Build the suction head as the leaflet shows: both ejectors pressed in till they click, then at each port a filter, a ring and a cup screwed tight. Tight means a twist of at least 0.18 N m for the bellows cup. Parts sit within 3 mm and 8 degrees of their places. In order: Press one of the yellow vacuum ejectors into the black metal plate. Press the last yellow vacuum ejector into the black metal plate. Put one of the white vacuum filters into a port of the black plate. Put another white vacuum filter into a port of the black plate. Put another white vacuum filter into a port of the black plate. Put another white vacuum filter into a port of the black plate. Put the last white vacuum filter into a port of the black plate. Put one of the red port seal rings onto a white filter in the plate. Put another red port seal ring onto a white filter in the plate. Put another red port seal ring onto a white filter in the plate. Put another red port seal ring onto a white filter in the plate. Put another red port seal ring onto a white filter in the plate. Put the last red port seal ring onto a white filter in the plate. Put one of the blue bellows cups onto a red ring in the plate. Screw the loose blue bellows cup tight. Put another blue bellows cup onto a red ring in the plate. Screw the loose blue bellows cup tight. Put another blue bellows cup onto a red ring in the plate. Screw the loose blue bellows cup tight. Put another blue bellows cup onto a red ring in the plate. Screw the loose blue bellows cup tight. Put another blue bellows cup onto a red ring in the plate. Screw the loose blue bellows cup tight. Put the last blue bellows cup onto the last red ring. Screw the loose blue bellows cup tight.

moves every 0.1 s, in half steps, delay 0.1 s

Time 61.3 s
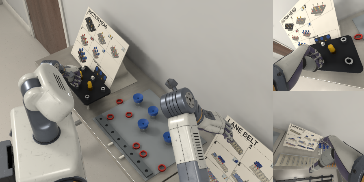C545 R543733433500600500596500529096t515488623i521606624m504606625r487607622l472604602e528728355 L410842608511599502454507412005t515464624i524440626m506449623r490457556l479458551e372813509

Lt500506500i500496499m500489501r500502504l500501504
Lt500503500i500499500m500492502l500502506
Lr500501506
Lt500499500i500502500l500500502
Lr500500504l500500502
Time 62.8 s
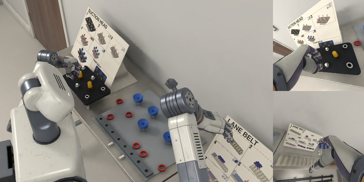C545 R543733433500600500596500529096t515488623i521606624m504606625r487607622l472604602e528728355 L410828608511599502454507412015t515468624i523438626m506438625r490460566l478461559e369809513

hold
Lt500504501i500494501m500503498
Lt500516503i499481503m499513487
Lt500531501i498466501m499518469
Lt501537499i495465498m500515458
Lt501530496i495474495m501506467
Li494487496m501501483
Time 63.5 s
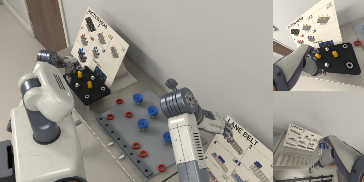C545 R543733433500600500596500529096t515488623i521606624m504606625r487607622l472604602e528728355 L410828608511599502454507412062t515505625i519398625m505457583r490460566l478461559e369809513

Li496496498m501501494
Lm500500495
Lm500499496
hold
hold
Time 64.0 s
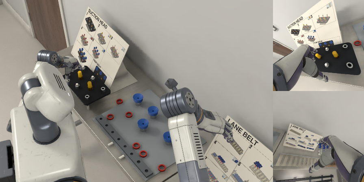C545 R543733433500600500596500529096t515488623i521606624m504606625r487607622l472604602e528728355 L410828608511599502454507412070t515512623i515398625m506457574r490460566l478461559e369809513

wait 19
L505502488510506505500t500483502i500512501
L513504475521512511500
L514508465527516517500t500485501i500511500
L516508463529518519500t500490500i500508499
L516508463529518517500t499489500i499510500
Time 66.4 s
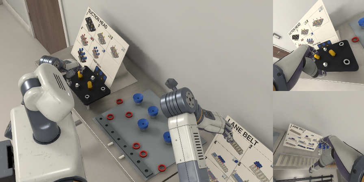C545 R543733433500600500596500529096t515488623i521606624m504606625r487607622l472604602e528728355 L412829604503599516445515418047t516495625i515410626m506457574r490460566l478461559e368811507

L516508463529518517500t500487500i500512500
L516510463529518517500t500489500i500512500
L516510463529518519500t500491500i500512500
L516510463529518519500t500492500i500512500
L516510463529518517500t500491500i500506500
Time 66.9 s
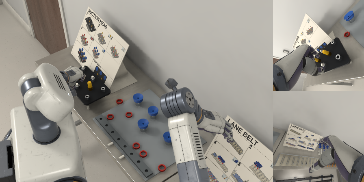C545 R543733433500600500596500529096t515488623i521606624m504606625r487607622l472604602e528728355 L415831595492591541430524433023t515480625i515428626m506457574r490460566l478461559e366813491

L514512463529520517500t500496500i500506500
L514512463529518517500t500495500
L514512465529518517500t500497499i500505499r500500499
L514514465529518519500t500492498i501509498m500500498r500499498l501499499
L512518465529518519500t500498500i500501500m500499500r500499500l501500500
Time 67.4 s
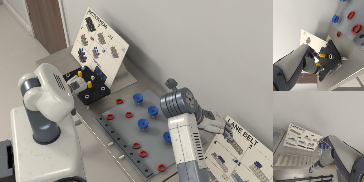C545 R543733433500600500596500529096t515488623i521606624m504606625r487607622l472604602e528728355 L419833587487575565416527452011t515472624i515436625m506457574r490460566l478461559e364812476

L512520467529518517500m500500501e476474461
L510522469529518517500m500500501r500500501l500500501e471470473
L511526471529518517500t500501500e477474477
L511530471529520519500e491484474
L509530476529520519500
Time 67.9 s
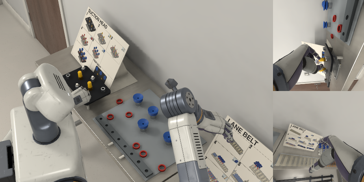C545 R543733433500600500596500529096t515488623i521606624m504606625r487607622l472604602e528728355 L422838579489553584406523473009t515471625i515436626m506456574r490459566l479461560e360806466

L507532478529518517500
L505534482527516515500
L503524488517510511500
hold
L500500500500502500500
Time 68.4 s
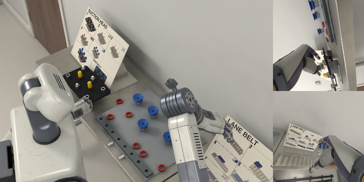C545 R543733433500600500596500529096t515488623i521606624m504606625r487607622l472604602e528728355 L424844575495534594402514489009t515471624i515436626m506456574r490459566l479461560e360805462

hold
hold
hold
L502516496510506507500
L502532492523512515500
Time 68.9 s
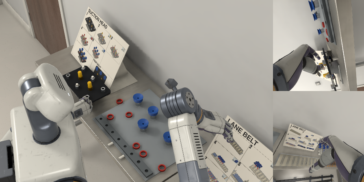C545 R543733433500600500596500529096t515488623i521606624m504606625r487607622l472604602e528728355 L424844575496533594401514490009t515471624i515436626m506456574r490459566l479461560e359805463

L502542492529518519500e497502516
L500542494529518517500e489500529
L498546498523514513500e494502532
L500550500512508507500e502510530
L501540510506504504500e506512530
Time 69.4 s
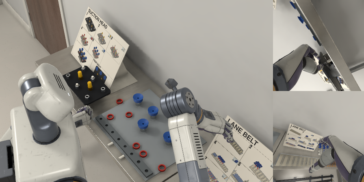C545 R543733433500600500596500529096t515488623i521606624m504606625r487607622l472604602e528728355 L424855574506511599400501506009t515471624i515436626m506456574r490459566l479461560e359806468

L501528518
L503512522
L501506520
L499502520
L501500520
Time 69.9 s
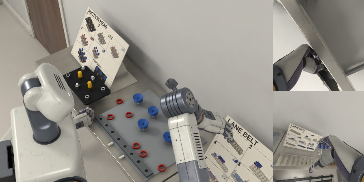C545 R543733433500600500596500529096t515488623i521606624m504606625r487607622l472604602e528728355 L425859578506510599400500506009t515471624i515436626m506456574r490459566l479461560e360808473

L503500518
L501502518t500495500i500506500
L501502518
L501500516t500495500i501506500
L501500510t500495500i501507500
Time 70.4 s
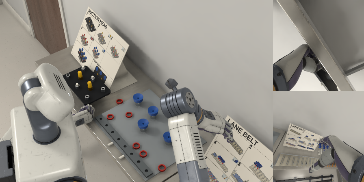C545 R543733433500600500596500529096t515488623i521606624m504606625r487607622l472604602e528728355 L425859583506510599400500506003t515467624i516442626m506456574r490459566l479461560e361809478

Li501505500
Lt500498499i500504498
Lt501496498i501505497m500500497r500500497l500500498
Lt501494498i501505498
Lt500495499i501504499m500500497l500500497
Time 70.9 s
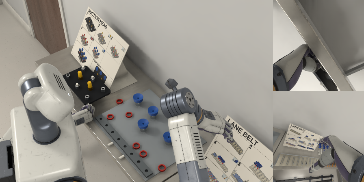C545 R543733433500600500596500529096t515488623i521606624m504606625r487607622l472604602e528728355 L425859584506510599400500506000t516462623i517448624m506456572r490459564l479461558e361809478

Lt499499501i499500501m500500502r500500502l500500501
Lt499499501i500501501
Lt500498501
Lt500496500i500502500
Lt500497499i500503499
